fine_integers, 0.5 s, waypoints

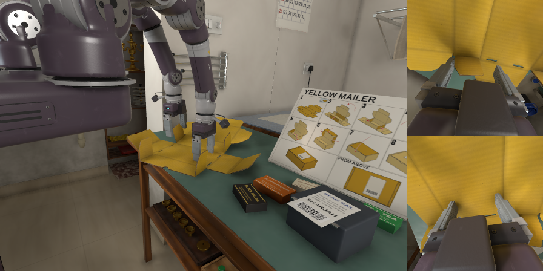R 492 -54 15, 0 0 -100, 98 20 0, 89. L 521 130 64, 12 2 -99, -97 -22 -13, 94. Base. Camera -98 -565 328, 72 63 -30, 67 -75 4
49220,-5424,1497,19856,24342,-4,8925,52141,12985,6363,-23792,18976,-1243,9400,0,0,0

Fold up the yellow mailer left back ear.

48978,-5401,218,20055,24225,41,8951,46356,11684,8261,-24358,19447,-280,9375,-2,-4,-3
